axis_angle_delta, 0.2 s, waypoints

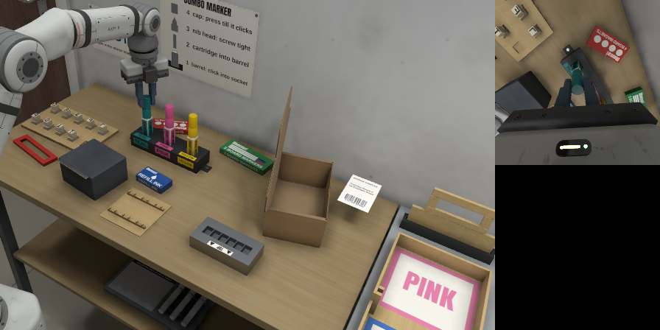R 663 -130 142, 0 0 -100, 73 -68 0, 21. Base. Camera -329 -614 819, 77 15 -63, 26 -96 9

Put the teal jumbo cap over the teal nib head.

position: 0.0 0.0 -1.0; rotation: 0.08 0.98 -0.18 0.1; gripper: 0.1
base: 0.0 0.0 0.0
